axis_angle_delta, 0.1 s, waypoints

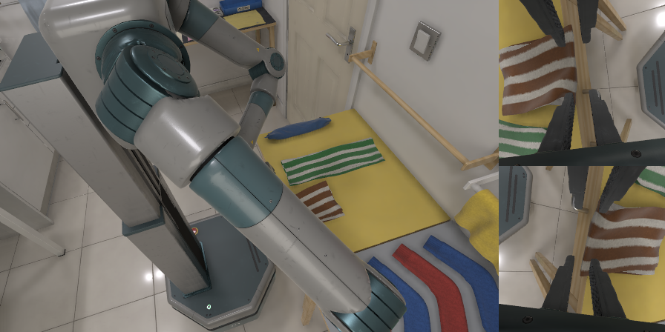R 301 -185 797, 42 17 -89, 91 -1 42, 23. L 303 -90 798, 41 -17 -90, -91 1 -42, 23. Base. Camera 132 -585 1641, 12 63 -77, 95 -30 -9

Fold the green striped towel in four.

right position: -0.1 0.1 2.1; rotation: 0.94 0.33 0.11 0.2
left position: -0.1 0.3 2.1; rotation: 0.93 0.13 0.34 0.2
base: 0.0 0.0 0.0
